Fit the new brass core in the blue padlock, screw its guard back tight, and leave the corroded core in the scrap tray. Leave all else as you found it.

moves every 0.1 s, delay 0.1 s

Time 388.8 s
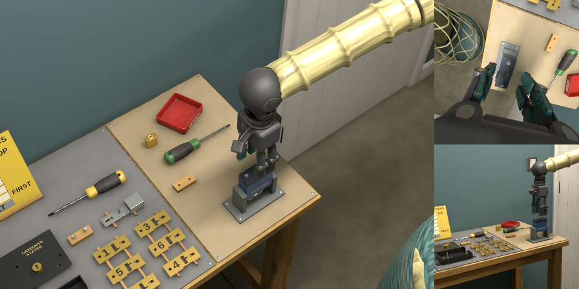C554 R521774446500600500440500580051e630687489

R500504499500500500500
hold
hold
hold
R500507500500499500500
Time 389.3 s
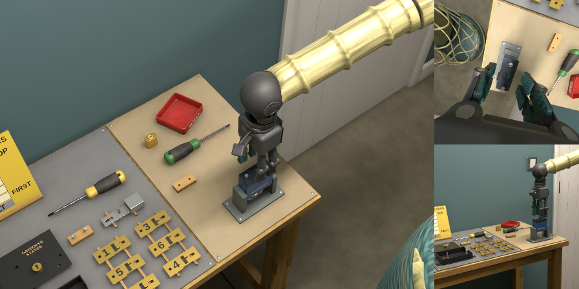C554 R521776446500600500440500580051e629688490

R501514499
R501515499500499500500e498509503
R500512500
R500507500
hold
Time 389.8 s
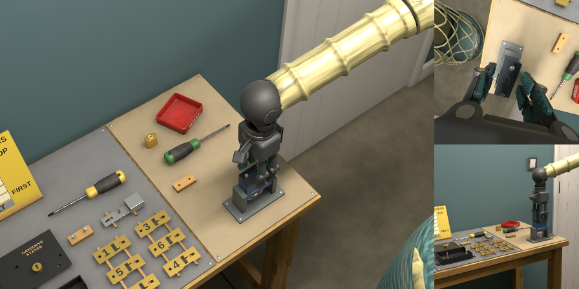C554 R522782446500600500439500579051e628691491

hold
R500500500500500500465
R500500500
hold
hold
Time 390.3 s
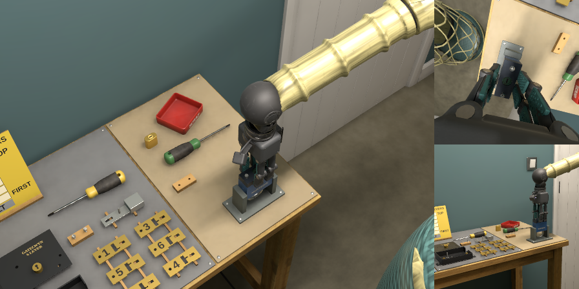C554 R522782446500600500439500579031e628691491

hold
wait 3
R500496500
R500494500
R500494500
R500495499
